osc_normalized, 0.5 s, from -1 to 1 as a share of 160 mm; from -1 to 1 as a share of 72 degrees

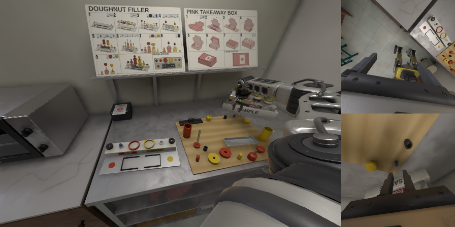R 333 -762 80, 9 -35 -93, 97 24 0, 25. L 330 200 468, 0 0 -100, 0 -100 0, 110. Base. Head -38 36. Camera 109 -53 486, 64 -49 -59, -61 -79 0

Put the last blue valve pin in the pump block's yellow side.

[-0.006, -0.029, -0.109, -0.008, 0.000, 0.006, 0.54, 0.000, 0.000, 0.000, 0.000, 0.000, 0.000, -1.00, 0.000, 0.000, 0.000, 0.000, 0.000]
